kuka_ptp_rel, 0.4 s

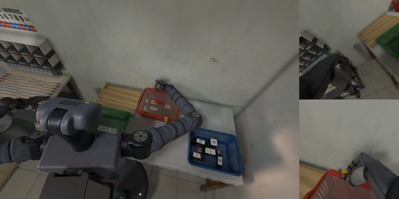R joints 69 64 -83 86 78 -25 51, 651 -325 875, 21 54 -82, 96 -26 7, 2, tips 20 34 124, 17 56 125, 6 45 62, -10 43 56, -22 42 50. L joints 52 119 -54 132 99 -43 9, 359 412 992, 0 0 -100, -98 20 0, 96, tips 15 12 123, 21 -106 124, 4 -106 125, -13 -107 122, -28 -104 102. Torso joints 641. Base. Camera -150 -250 1780, 60 -2 -80, -1 -100 2

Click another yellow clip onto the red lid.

R: PTP_REL {A1 -0.89, A2 -0.46, A3 -0.12, A4 -0.73, A5 -0.12, A6 1.17, A7 -0.18}
R: GRIP(0.0)
L: PTP_REL {A1 -0.12, A2 -0.18, A3 0.23, A4 -0.02, A5 -0.17, A6 -0.15, A7 0.26}
